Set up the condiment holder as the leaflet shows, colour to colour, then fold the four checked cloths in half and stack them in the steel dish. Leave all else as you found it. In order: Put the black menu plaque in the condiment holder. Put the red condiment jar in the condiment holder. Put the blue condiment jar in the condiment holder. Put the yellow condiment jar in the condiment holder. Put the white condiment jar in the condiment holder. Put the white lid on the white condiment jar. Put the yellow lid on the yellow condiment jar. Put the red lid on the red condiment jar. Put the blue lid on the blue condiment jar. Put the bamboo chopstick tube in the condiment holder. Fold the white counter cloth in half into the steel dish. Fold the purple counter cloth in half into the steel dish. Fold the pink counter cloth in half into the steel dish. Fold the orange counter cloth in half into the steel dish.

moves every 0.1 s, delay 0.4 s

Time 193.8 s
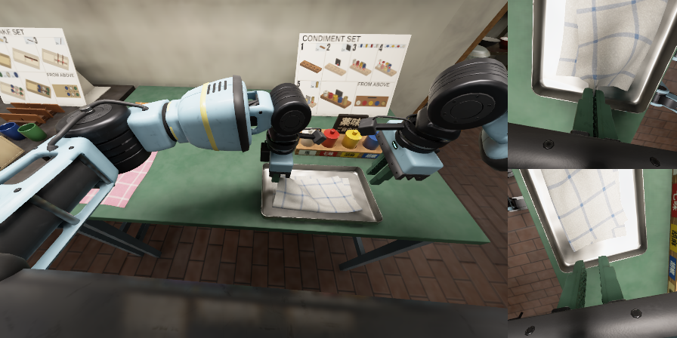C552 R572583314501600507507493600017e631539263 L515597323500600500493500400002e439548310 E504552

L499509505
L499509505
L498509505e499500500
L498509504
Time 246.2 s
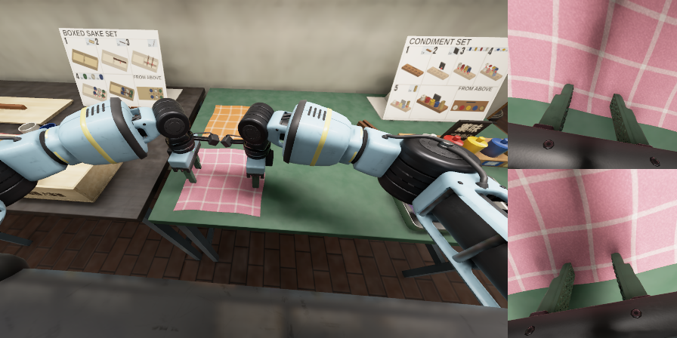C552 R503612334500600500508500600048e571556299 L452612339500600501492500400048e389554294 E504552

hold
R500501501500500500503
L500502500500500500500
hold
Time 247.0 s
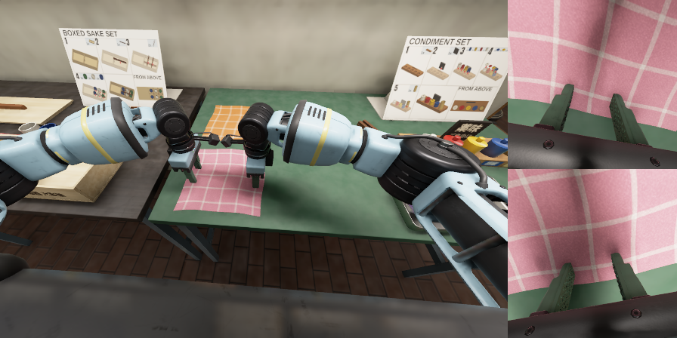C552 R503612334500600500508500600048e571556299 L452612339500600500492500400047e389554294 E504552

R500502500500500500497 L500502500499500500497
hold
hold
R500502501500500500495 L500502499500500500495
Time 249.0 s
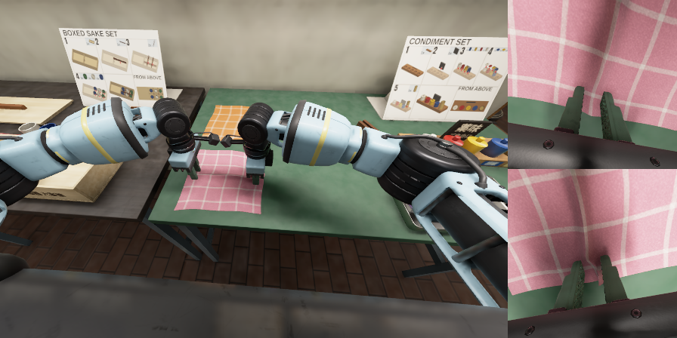C552 R503612334500600500508500600018e571556299 L452612339500600500492500400018e389554294 E504552

hold
R500502500500500500495 L500502500500500500496
hold
hold
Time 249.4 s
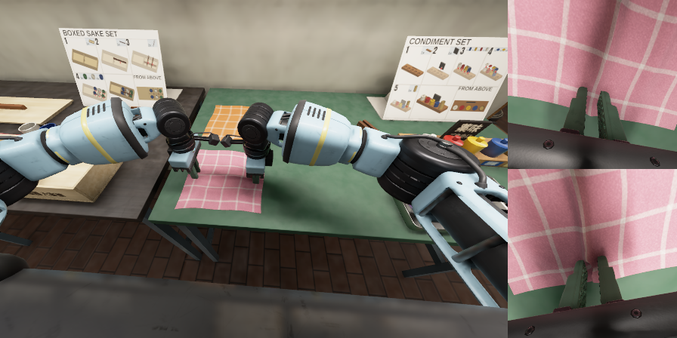C552 R503612334500600500508500600015e571556299 L452612339500600500492500400015e389554294 E504552

R500502501500500500496 L499502499499500500496
hold
R501502500500500500503 L499502500500500500500
R501502500500500500497 L499502500500500500497
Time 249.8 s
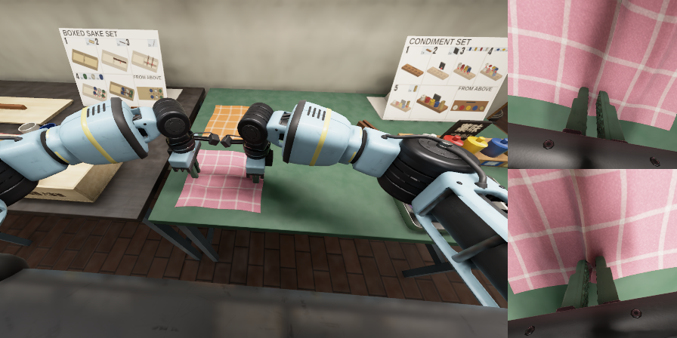C552 R503612334500600500508500600011e571556299 L452612339500600501492500400012e389554294 E504552

hold
hold
R501502500500500500504
L499502500500500500497
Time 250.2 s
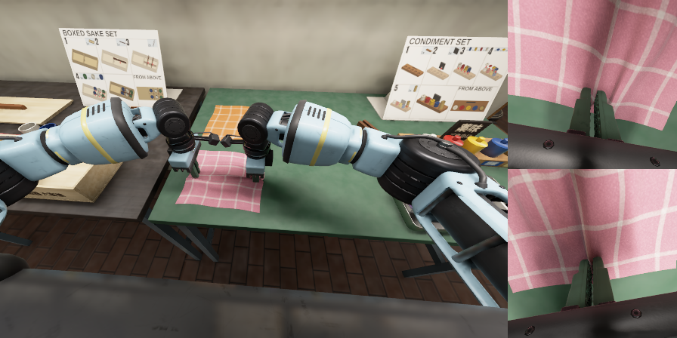C552 R503612334500600500508500600004e571556299 L452612339500600500492500400007e389554294 E504552

R501502500500500500504
hold
L499502500500500501504
hold
hold
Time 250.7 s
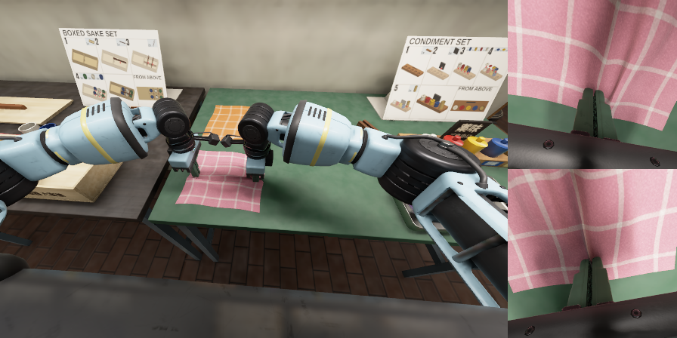C552 R503612334499600500507500600002e571556299 L452612339500600500492500400001e389554294 E504552

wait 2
R501498500 L499498500
R501493500 L499493500
R501487501 L498487500
R501483501 L499483500
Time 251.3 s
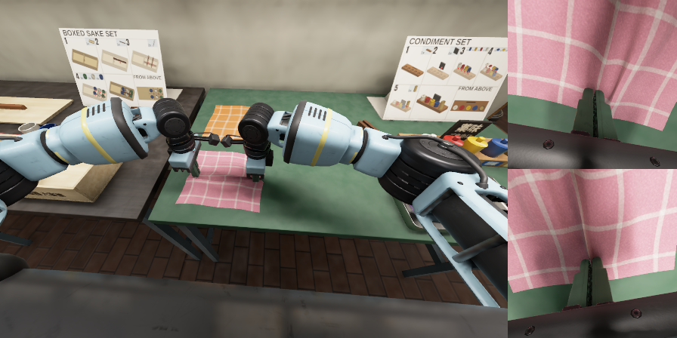C552 R503612334499600500507500600002e571556299 L452612339500600501492501400002e389554294 E504552

R501481500 L499481500e499488501
R502481500 L499481500
R501481500 L499481500
R501481500 L499482500
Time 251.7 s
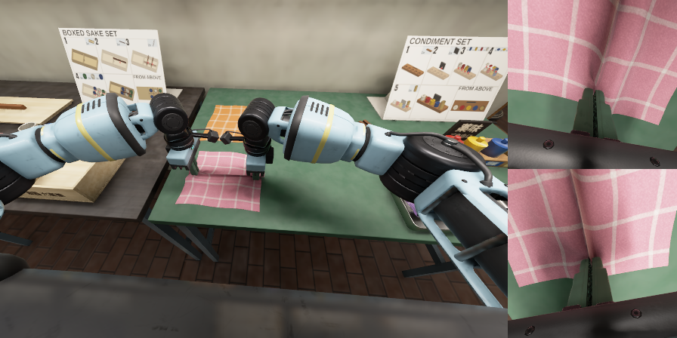C552 R503609334499600500507500600002e571555299 L452608339500600501492501400002e389553294 E504552

R501481500500500499500 L499481500
R501481500e499486502 L499480500
R501481500 L499481500
R501481500 L499481500
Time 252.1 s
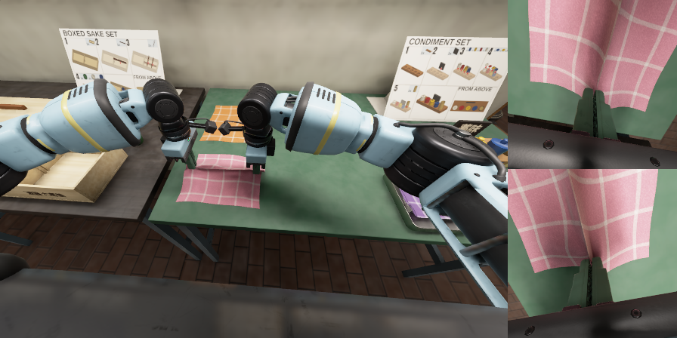C552 R503601334499600500507500600002e572551300 L452601339500600501492501400002e388549295 E504552

R501481501 L499481500
R501481501 L499481500
R500481500 L499481501
R500482500 L499481500
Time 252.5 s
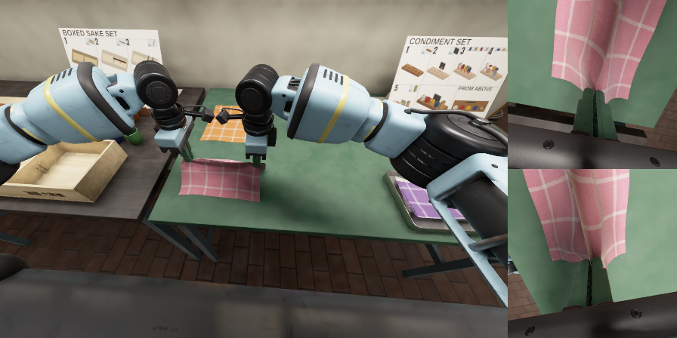C552 R503592334500600500507500600002e571546300 L452592339500600501492501400002e388546295 E504552

R501481500 L499481500
R501481500 L499481501e503488502
R501481500 L499481500e503488502
R501482500 L499481500e503489502
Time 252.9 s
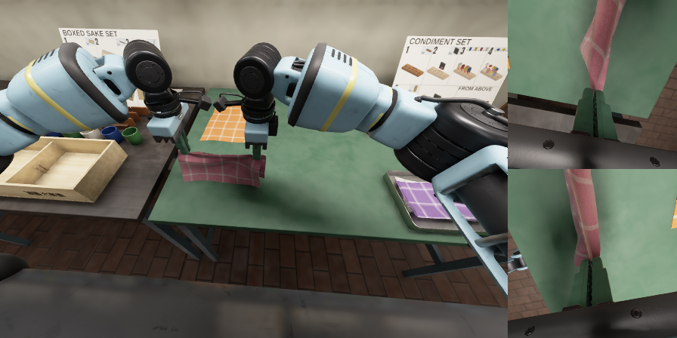C552 R503584334499600500507500600002e571542301 L452584339500600500492500400002e389543296 E504552

R500485500 L499485500
R500489500 L499489501
R501494501 L499494500
L499498500
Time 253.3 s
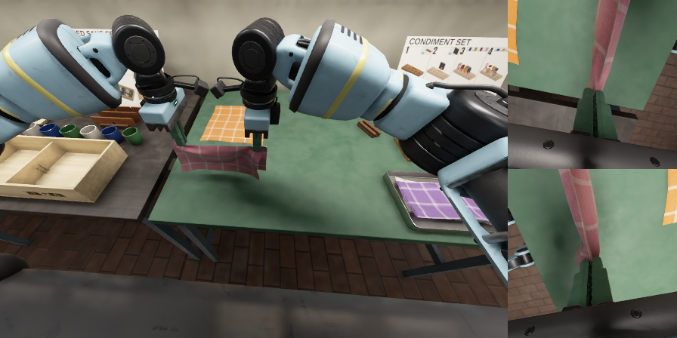C552 R503576334499600500507500600002e570538301 L452576339500600500492500400002e390538296 E504552

hold
hold
hold
hold
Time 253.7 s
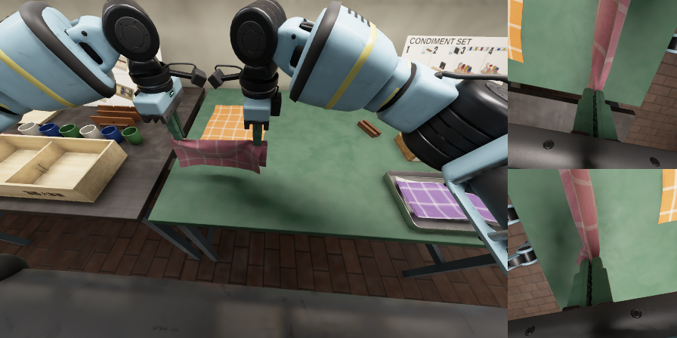C552 R503572334499600500507500600002e570535300 L452572339500600500492500400002e390536296 E504552

hold
hold
hold
hold
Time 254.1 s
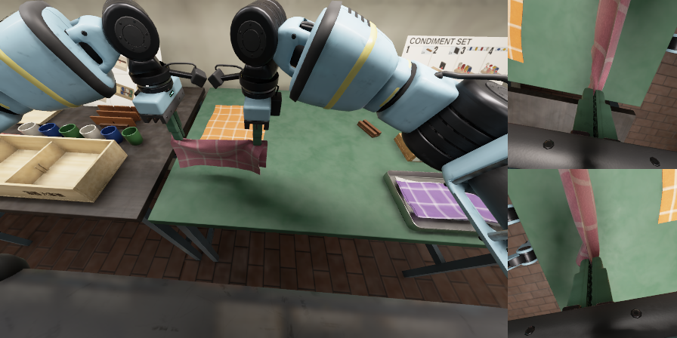C552 R503572334499600500507500600002e570535300 L452572339500600500492500400002e390536296 E504552

hold
B500499500
B500496500
B500492500
B500489500
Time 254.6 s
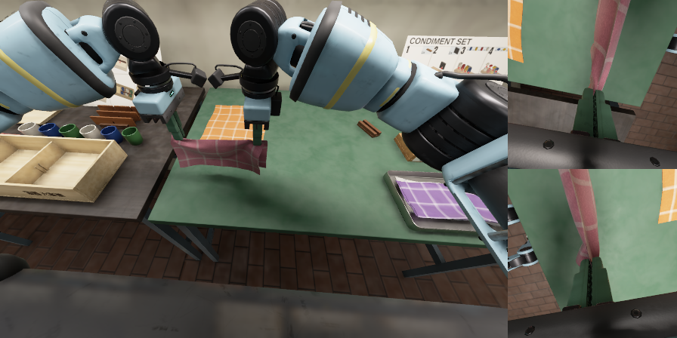C552 R503572334499600500507500600002e570535300 L452572339500600500492500400002e390536296 E504552

B500486500
B499483500
B499479500
B500476500
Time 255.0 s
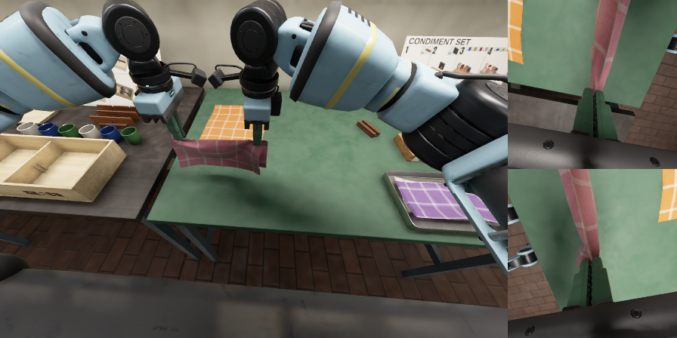C552 R503572334500600500507500600002e570535300 L453572339500600500492500400002e391536296 E504552

B500473500
B499471499
B499469499
B499467500
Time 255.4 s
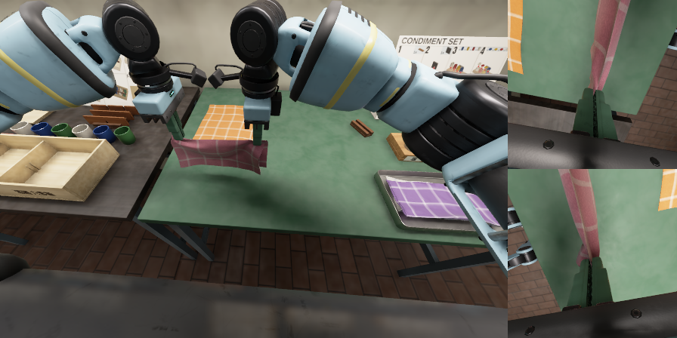C552 R503572334500600500507500600002e571535300 L453572339500600500492500400002e392536296 E504552

B499465500
B500464500
B500463500
B499462500
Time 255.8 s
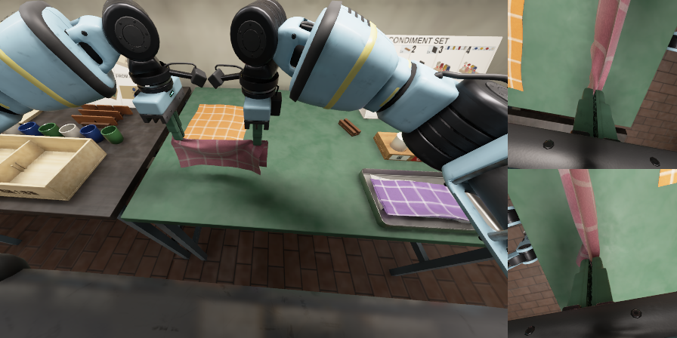C552 R503572334499600500507500600002e570535300 L452572339500600500492500400002e390536296 E504552

B499461500
B499460500
B499460499
B499461499
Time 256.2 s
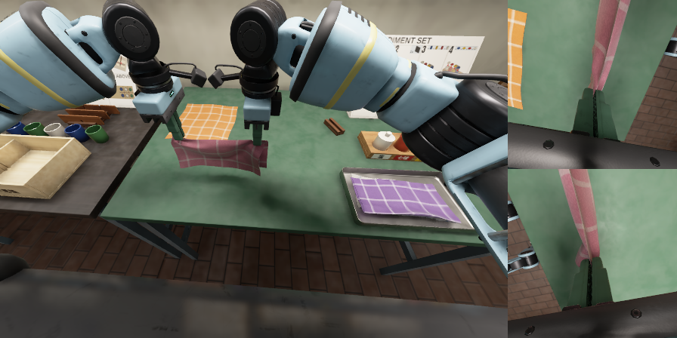C552 R503572334499600500507500600002e570535300 L452572339500600500492500400002e390536296 E504552

B499462500
B500463500
B500465500
B499466500
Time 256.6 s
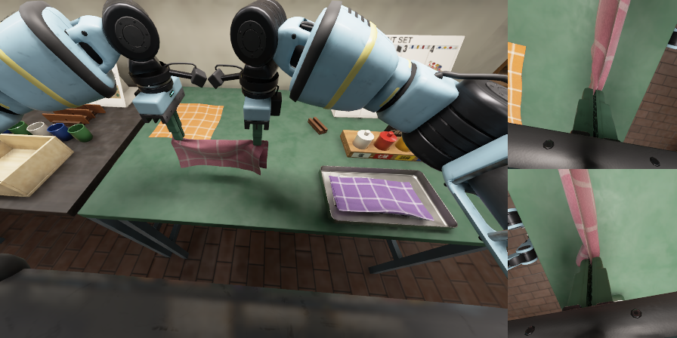C552 R503572334499600500507500600002e570535300 L452572339500600500492500400002e390536296 E504552

B499468500
R500500499 B499470500
B500472500
B500475500
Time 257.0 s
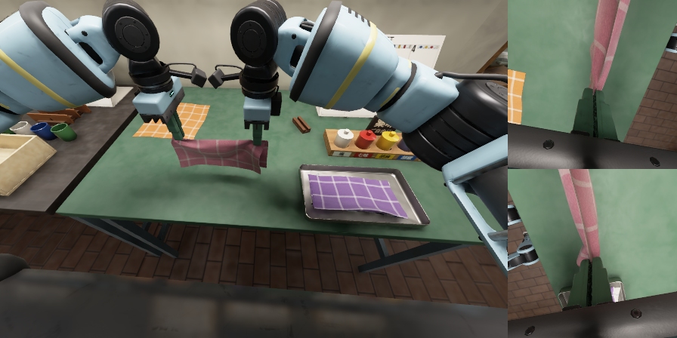C552 R503572334499600500507500600002e570535301 L452572339500600500492500400002e390536296 E504552

B500478499
B499481499
B499483500
B500487500
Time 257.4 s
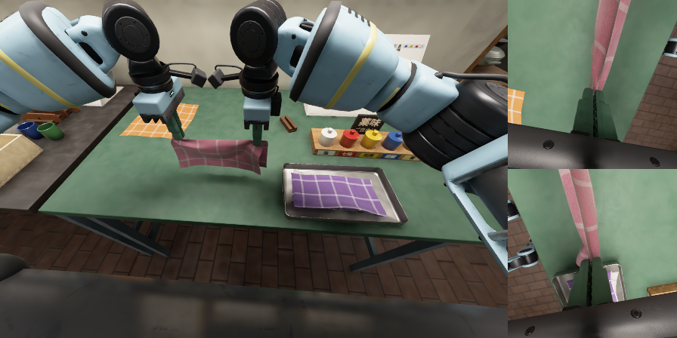C552 R503572334499600500507500600002e570535301 L452572339500600501492501400002e390536297 E504552

B500491500
B500494500
hold
hold
